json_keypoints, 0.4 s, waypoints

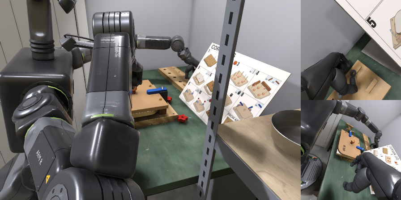R 242 -181 224, 0 0 -100, 34 94 0, 35, tips 15 12 124, 15 81 125, 6 43 75, -10 40 67, -21 39 59. L 711 259 44, 0 0 -100, -96 30 0, 20, tips 16 -22 106, 17 -71 108, 6 -43 74, -10 -40 66, -21 -39 60. Base. Camera 162 -696 492, 26 84 -47, 96 -29 1
{"right": {"points": [242.1, -181.4, 343.7, 232.9, -207.1, 223.7, 251.5, -155.5, 223.7], "thumb": [14.6, 12.5, 124.3], "index": [15.0, 81.2, 125.3], "middle": [5.9, 43.5, 74.5], "ring": [-9.8, 40.2, 66.6], "little": [-21.4, 38.6, 59.4]}, "left": {"points": [710.8, 259.4, 164.0, 692.2, 264.9, 43.9, 730.2, 253.2, 44.1], "thumb": [16.2, -22.4, 106.3], "index": [17.1, -71.0, 107.6], "middle": [5.9, -43.3, 74.4], "ring": [-9.7, -40.0, 66.3], "little": [-21.4, -39.1, 59.7]}, "base": [0.0, 0.0, 0.000]}

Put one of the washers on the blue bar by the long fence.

{"right": {"points": [241.8, -181.1, 343.8, 232.8, -206.8, 223.8, 251.2, -155.4, 223.8], "thumb": [14.8, 12.4, 124.3], "middle": [5.9, 43.5, 74.6], "ring": [-9.8, 40.6, 66.4], "little": [-20.8, 37.9, 59.5]}, "left": {"points": [710.7, 259.6, 151.4, 692.1, 265.2, 31.4, 730.1, 253.4, 31.5], "thumb": [16.2, -23.0, 106.0], "index": [17.1, -71.2, 107.7], "middle": [6.0, -43.3, 74.5], "ring": [-9.8, -40.5, 66.1], "little": [-21.3, -39.1, 59.8]}}
